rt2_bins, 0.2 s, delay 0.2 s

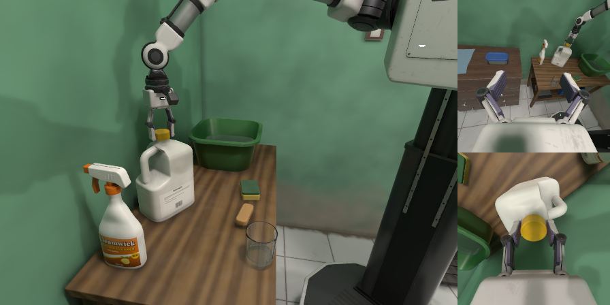R 598 -513 265, 0 0 -100, 100 8 0, 47. L 543 281 525, 51 -81 -27, -82 -56 14, 96. Camera 849 184 517, -53 -74 -40, -82 58 2

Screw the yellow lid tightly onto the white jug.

0 128 128 128 130 127 105 157 128 128 128 128 128 128 0
